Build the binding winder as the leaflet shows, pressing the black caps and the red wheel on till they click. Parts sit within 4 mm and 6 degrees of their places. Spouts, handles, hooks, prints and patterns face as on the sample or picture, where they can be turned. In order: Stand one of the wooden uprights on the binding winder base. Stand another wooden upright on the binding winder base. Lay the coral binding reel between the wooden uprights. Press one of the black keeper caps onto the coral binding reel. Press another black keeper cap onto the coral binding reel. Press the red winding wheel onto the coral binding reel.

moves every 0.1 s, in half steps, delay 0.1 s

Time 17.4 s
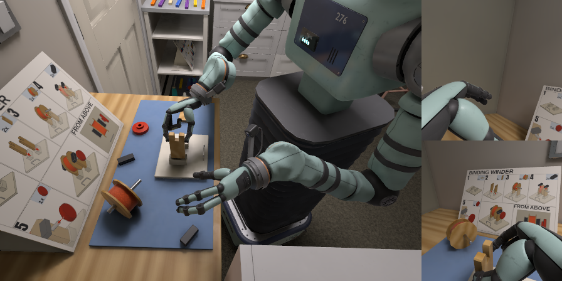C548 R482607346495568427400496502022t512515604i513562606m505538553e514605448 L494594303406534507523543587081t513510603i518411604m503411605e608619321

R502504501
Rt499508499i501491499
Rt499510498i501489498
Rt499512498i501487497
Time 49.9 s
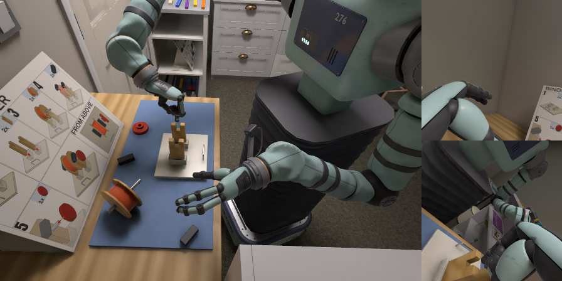C548 R481603360513597478593480468000t518537567i515539604m505537562e483529430 L494594303406534507523543587081t513510603i518411604m503411605e608619321

R502494493
R503492482i500499500
R504492463
R504496449i500499500
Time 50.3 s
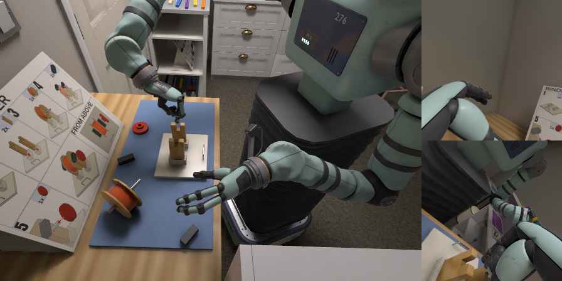C548 R481602357513597478593480468000t518537567i515540604m505537562e483529428 L494594303406534507523543587081t513510603i518411604m503411605e608619321

R505502446i500501500
R505508453
R504514470
R502518487
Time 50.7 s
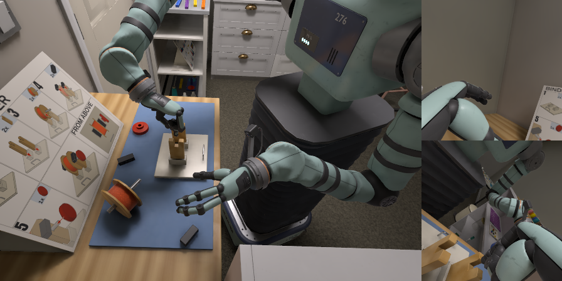C548 R481604346513597478593480468000t518537567i515539604m505537562e486534418 L494594303406534507523543588081t513510603i518411604m503411605e608619321

R501518498i500501500
R502516501
R502516501i500501500
R502518501i500501500
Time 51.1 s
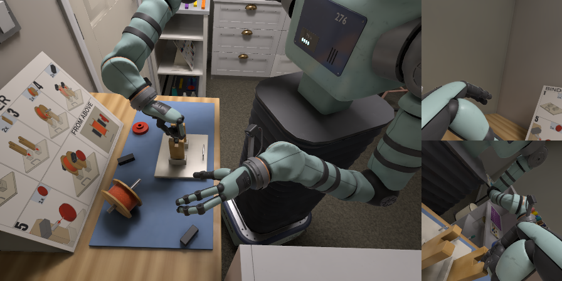C548 R482608345513597478593480468000t518537567i515537604m505537562e487538415 L494594303406534507523543587081t513510603i518411604m503411605e608619321

R501518504i499503501
R501516504i499504501
R501514504
R501516502i500502501
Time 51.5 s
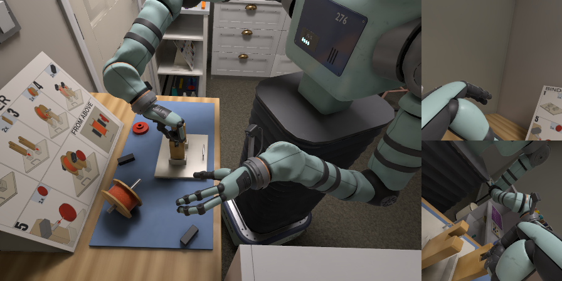C548 R481611345513597478592480468000t518537567i515539604m505537562e487540415 L494594303406534507523543587081t513510603i518411604m503411605e608619321

R499520502
R499522502
Ri499502501
hold
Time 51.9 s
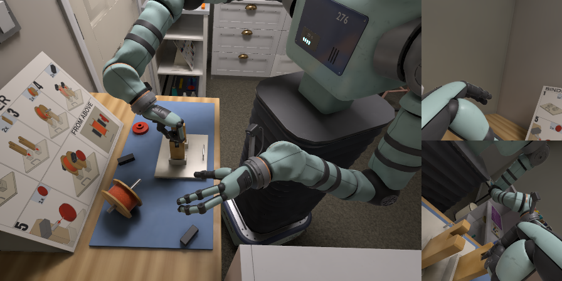C548 R481611345514596477592479468000t518537567i514540605m505537562e487542414 L494594303406534507523543587081t513510603i518411604m503411605e608619321

R502512501
R504502499
R504488499
R504474499
